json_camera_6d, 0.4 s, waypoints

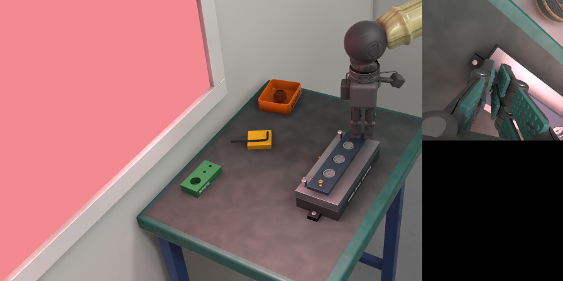R 348 -25 1334, 14 77 62, -24 64 -73, 8. Camera 1746, -13 -77 -62
{"arm": {"position": [0.348, -0.025, 1.334], "rotation": [0.961, 0.049, -0.274, -0.241, 0.636, -0.733], "gripper": 0.008}}

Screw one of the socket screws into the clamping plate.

{"arm": {"position": [0.341, -0.018, 1.328], "rotation": [0.449, 0.512, -0.732, -0.883, 0.378, -0.277], "gripper": 0.000}}
